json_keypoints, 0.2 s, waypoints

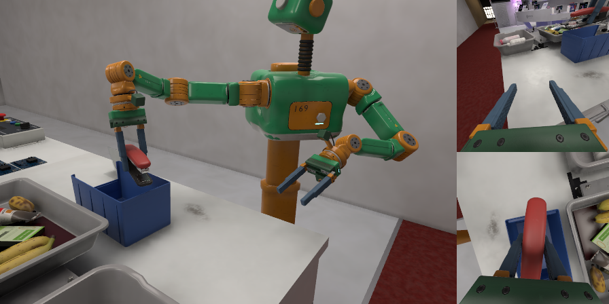R 273 -515 176, 26 11 -96, 41 -91 1, 37. L 366 -131 116, 42 -82 -40, -89 -45 -1, 70. Camera 1065 -416 483, -93 16 -33, 16 99 2
{"right": {"points": [241.6, -528.2, 291.2, 261.6, -488.8, 176.0, 284.9, -541.2, 176.3]}, "left": {"points": [315.5, -32.7, 163.7, 325.6, -151.0, 115.3, 405.9, -110.4, 116.4]}}

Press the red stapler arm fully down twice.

{"right": {"points": [209.4, -572.1, 284.0, 236.0, -556.7, 167.6, 241.2, -576.0, 167.9]}, "left": {"points": [315.7, -34.1, 165.7, 326.2, -151.7, 115.7, 406.3, -110.5, 116.8]}}
